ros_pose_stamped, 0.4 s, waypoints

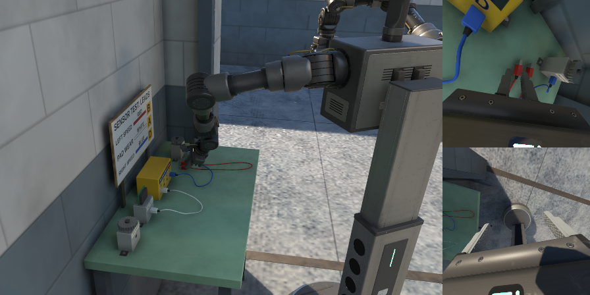R 548 -111 436, 0 0 -100, 0 -100 0, 110. L 506 559 42, 54 30 -79, 84 -22 50, 21. Camera -951 980 869, 83 -33 -44, -36 -93 3
right_pose: {position: {x: 0.5478, y: -0.1108, z: 0.4364}, orientation: {x: 1.000, y: 0.000, z: 0.000, w: 0.000}}
right_gripper: {position: 0.1100}
left_pose: {position: {x: 0.5060, y: 0.5594, z: 0.0423}, orientation: {x: 0.712, y: 0.621, z: 0.320, w: 0.071}}
left_gripper: {position: 0.0207}

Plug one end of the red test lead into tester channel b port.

right_pose: {position: {x: 0.5485, y: -0.1109, z: 0.4361}, orientation: {x: 1.000, y: 0.000, z: 0.000, w: 0.000}}
left_pose: {position: {x: 0.5202, y: 0.5666, z: 0.0234}, orientation: {x: 0.712, y: 0.621, z: 0.320, w: 0.071}}
